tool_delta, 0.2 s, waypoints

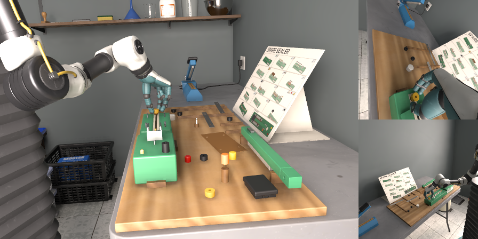R -87 224 956, 1 100 -1, 66 0 75, 24, tips 15 27 124, 24 66 125, 7 66 126, -10 40 65, -21 39 59. Base. Camera 315, -1 27 96, 100 5 0

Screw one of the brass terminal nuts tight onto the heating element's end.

R500499500499501449500t500499500i500500500m500500500r500500501l500500501
